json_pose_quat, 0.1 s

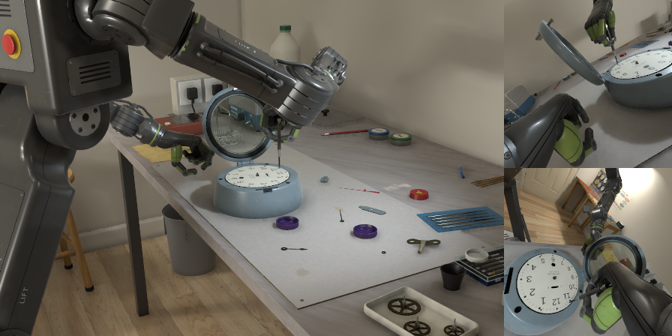R 499 -163 124, 4 10 -99, -22 97 9, 0, tips 18 35 106, 19 53 107, 7 45 63, -10 43 56, -22 42 51. L 449 45 26, 16 -34 -93, -83 47 -31, 3, tips 17 -34 107, 18 -60 107, 6 -43 74, -10 -40 66, -21 -39 59. Base. Camera -638 -989 554, 74 59 -33, 61 -79 -4
{"right": {"position": [0.499, -0.163, 0.124], "rotation": [0.025, -0.111, 0.992, 0.049], "gripper": 0.000, "thumb": [0.018, 0.035, 0.106], "index": [0.019, 0.053, 0.107], "middle": [0.007, 0.045, 0.063], "ring": [-0.010, 0.043, 0.056], "little": [-0.022, 0.042, 0.051]}, "left": {"position": [0.449, 0.045, 0.026], "rotation": [0.015, 0.479, -0.857, 0.189], "gripper": 0.003, "thumb": [0.017, -0.034, 0.107], "index": [0.018, -0.060, 0.107], "middle": [0.006, -0.043, 0.074], "ring": [-0.010, -0.040, 0.066], "little": [-0.021, -0.039, 0.059]}, "base": [0.000, 0.000, 0.000]}

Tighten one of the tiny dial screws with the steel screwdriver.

{"right": {"position": [0.500, -0.163, 0.123], "thumb": [0.019, 0.048, 0.100], "index": [0.022, 0.040, 0.099]}, "left": {"position": [0.449, 0.045, 0.025], "middle": [0.006, -0.043, 0.073]}}
